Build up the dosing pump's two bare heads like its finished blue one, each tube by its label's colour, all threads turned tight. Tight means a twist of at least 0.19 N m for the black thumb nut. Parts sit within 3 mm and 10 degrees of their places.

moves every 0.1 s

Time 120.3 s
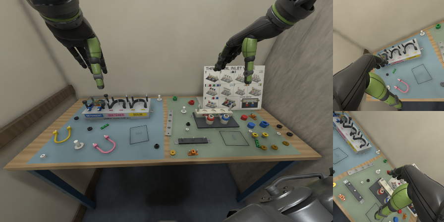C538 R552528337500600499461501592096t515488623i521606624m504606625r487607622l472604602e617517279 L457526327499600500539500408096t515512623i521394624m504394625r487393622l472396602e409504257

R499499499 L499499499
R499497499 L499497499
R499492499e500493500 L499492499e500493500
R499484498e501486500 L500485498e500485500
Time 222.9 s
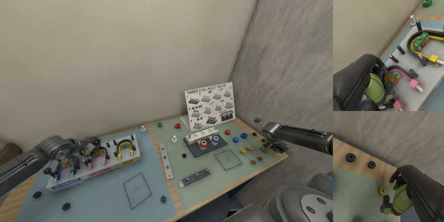C538 R651647349499600499599501514021t517522606i517572608m507543574r490540566l478539560e626556281 L411629332500600500501500400010t517471606i518437609m507455564r490458557l478459552e379577237

R499515500 L500499499t500501500i500499500
R500512499 L500497499t500504501i500497500
R500509498t500505500i500495500 L500495499t499506501i499495500
R499504499 L499484498t499506499i499493499m500501504r500501504l500502502
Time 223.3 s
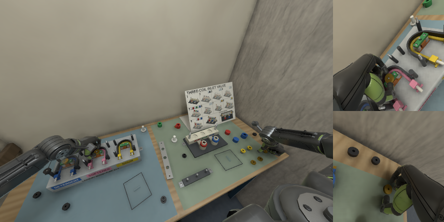C538 R651653349499600499599501514020t517523607i517571608m507543574r490540566l478539560e625557284 L411629332500600500501500400016t517475608i517433609m507455564r490458557l478459552e378577237

R499501499t501504500i501495500 L501472497501499500500t500502499i500496499m500501507l501502503
Rt501502500i501495500 L513466490500496500500i500498499m500501507l501502503
Ri500495500 L527468482500492500500t501495500i501505500m500500506r500501506l501500506
Rt500502500i500495500 L541480474500488500500t501495500
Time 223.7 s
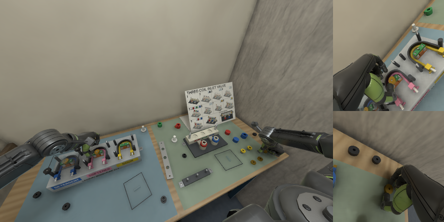C538 R651654349499600499599501514012t518527607i518564607m507543574r490540566l478539560e625557285 L417616328500600501507501400018t517476607i517430608m507456572r490459562l479461557e378573237

Rt500503500i500495501 L550494468500485500500t500498499i500502499l500500503e507503516
Rt500500499i500499500 L554502466500484499500t500498500i500501500
Rt500503498i500498498m500500498r500500498l501501498 L554506466499483499500t499501499i500502499
R499496499m500500497r500500497 L552516468499484500500t500499499i501505499m500500497r500500497l501500498
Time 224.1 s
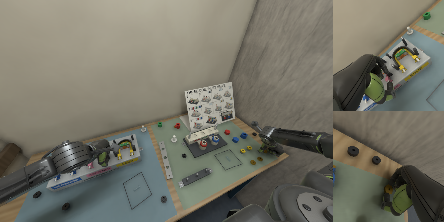C538 R651653349499600499599501514010t517527606i518563608m507543573r490540565l478539559e625557285 L439616315500600501531501405013t517473606i518434607m507456574r490460566l479461560e383577246

R499491499t500504499i500496499m500500497r500500497l501500497 L550525469499485500500t500501500i500501500m499500500r501500500l501500500
R499483499m500500497r500500497l501500497 L547531470499486500500t500497500i500502500m500500499r500500499l500500499
R498476498i501495498m500500497r500500497 L544531471500487500500t500499501i499498501m500500502r500500502l500500501e543535526
R492469498500499500500m500500497r500500497l500500498 L537529475500489500500e539529519
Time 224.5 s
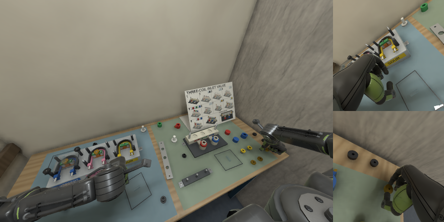C538 R650647349499600499599501514009t518529607i518563608m507543569r490540561l479540556e626556280 L460628302500600501550501413010t517471606i518436607m506456573r490460565l479461559e398591259

R482467499500497500500m500500497r500500497l500500498e506500480 L528525481500491500500r500500501e530513518
R461475499500492500500 L515515490e516501513
R443485499500489500500m500501498r500501498l500501498 Le506498506
R434490498500487500500 L499500499
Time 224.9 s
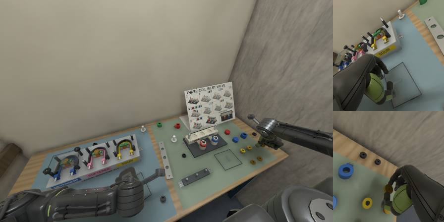C538 R635637348499600499597501524009t518529607i518563608m507544566r490540559l479540553e628556274 L468635298499600501557501418011t517472606i517435608m506456574r490460566l479461560e406595264

R431491499500486500500
R432492498500487500500m500500499r500502499l500501499
R433492498500487501500
R433493498500487501500
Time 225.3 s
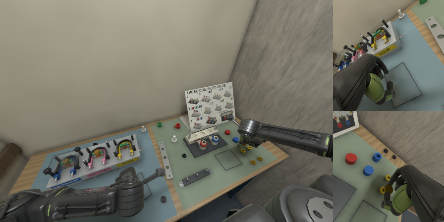C538 R606634347500600499590501543010t518529607i518563608m507544565r490542557l478541552e627556279 L468635298500600501557501418011t517472606i517435608m506456574r490460566l479461560e406595264

R433492499500487500500
R432492498500486500500
R433492498500486501500
R432492498500487501500
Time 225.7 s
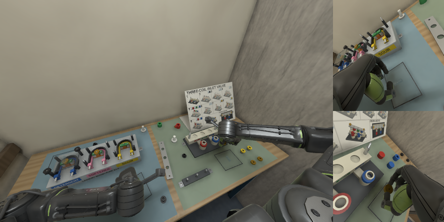C538 R578631346500600500579500561010t518529607i518563608m507544565r490543557l478541552e620557294 L468635298500600501557501418011t517472606i517435608m506456574r490460566l479461560e407595264

R432491498500487500500e469501546
R433491498499487500500
R434491499500487500500
R433492498500487501500
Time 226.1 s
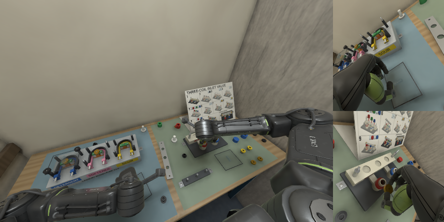C538 R549628345500600499566500575010t518529607i518563608m507544565r490543557l478541552e604558313 L468635298500600501557501418011t517472606i517435608m506456574r490460566l479461560e407595264

R433492497500486501500e451501536
R432492498500486500500e446498534
R433491499500487500500e444497529
R434492498500487500500
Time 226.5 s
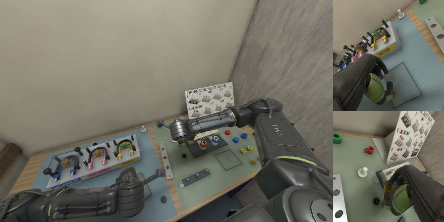C538 R521625344500600499550501587010t518529607i518563608m507544565r490543557l478541552e582558327 L468635297500600501557501418011t517472606i517435608m506456574r490460566l479461560e407595264

R432490498500486501500
R433492497500486501500
R433492498500487500500e445497509
R433492498501487500500e445494505
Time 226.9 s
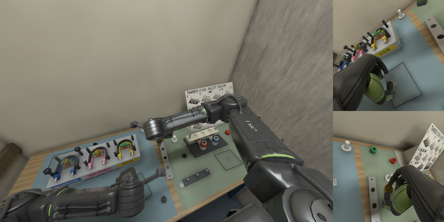C538 R492622344500600499532501595010t518529607i518563608m507544565r490543557l478541552e558558333 L469635298500600501557501418011t517472606i517435608m506456574r490460566l479461560e407595264

R432491498501486501500e445495500
R434493498500487501500e449499496
R434495499500487501500e448501492
R435499498500487501500e450502489
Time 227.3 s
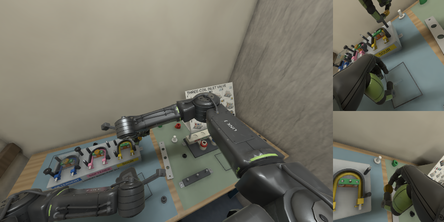C538 R463620343500600499512501599010t518529607i518563608m507544565r490543557l478541552e534557331 L469635298500600501557501418011t517472606i517435608m506456574r490460566l479461560e408595264

R440502498501488501500 Le499500500
R458512499501491500500
R476520500501494501500
R492519500
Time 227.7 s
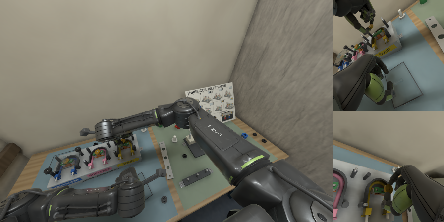C538 R443625342501600499498501600010t518529607i518563608m507544565r490543557l478541552e519560326 L469635298500600501557501418011t517472606i517435608m506456574r490460566l479461560e408595264

hold
hold
R502499500
hold
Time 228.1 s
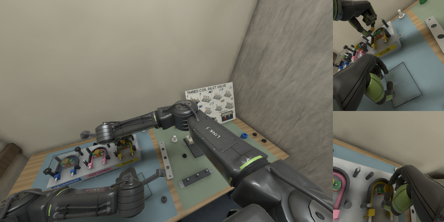C538 R443626342500600499498501600010t518529607i518563608m507544565r490543557l478541552e519561325 L469635297500600501557501418011t517472606i517435608m506456574r490460566l479461560e408595264

hold
R502499500
L501499500
hold
R502498499
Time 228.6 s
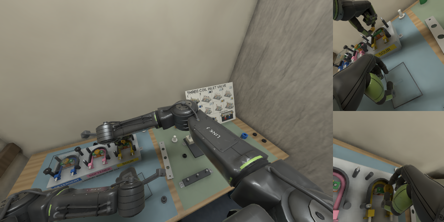C538 R443626342500600499498501600010t518529607i518563608m507544565r490543557l478541552e519561325 L469635298500600501557501418011t517472606i517435608m506456574r490460566l479461560e408595264

hold
hold
Lt500501501i500499502m500500501
Lt501506508i499491510m499500508
Lt501520517i499477517m498489533
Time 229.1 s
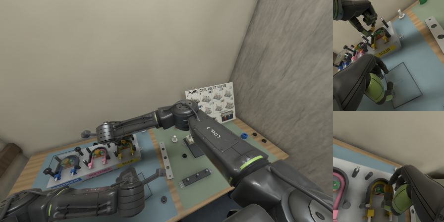C538 R443626342500600499498501600010t518529607i518563608m507544565r490543557l478541552e519561325 L469635298500600501557501418014t517473609i517431612m506457577r490460566l479461560e408595264

Lt499530516i502467513m499459547
Lt499531507i506472504m501445538
Lt498518501i506488500m501457516
Lt498509499i505498500m501480502
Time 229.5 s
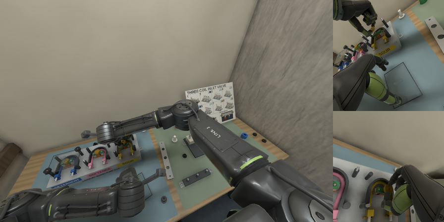C538 R443626342500600499498501600010t518529607i518563608m507544565r490543557l478541552e519561325 L469635298500600501557501418092t517508624i521396625m506406626r490460566l479461560e408595264

Lt499504499i502498499m501488499
hold
Lt500491501i500507501m500508500
R500501498 Lt500489501i500516501m500512500
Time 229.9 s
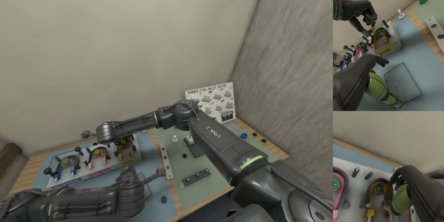C538 R443626342500600499498501600010t518529607i518563608m507544565r490543557l478541552e519561325 L469635298500600501557501418096t515509624i523397625m506398625r490460566l479461560e408595264

R500503498 Lt500486500i500515501m500512500
R501504499 Lt500489500i500511500m500512500
R503504501 Lt499488500i500512500m500512500
R503503501 Lt499486500i500511500m500512500
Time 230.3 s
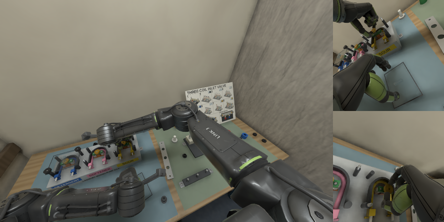C538 R443628342500600499498501600010t518529607i518563608m507544565r490543557l478541552e519562325 L469635298500600501557501418062t515492625i523416626m506415625r490460566l479461560e408595264

R502503501 Lt500488500i500511500m500512500
R501502500 Lt500490500i500512500m500512500
R501502499 Lt500491500i500511500m500512500
Lt500491500i500506500m500505500
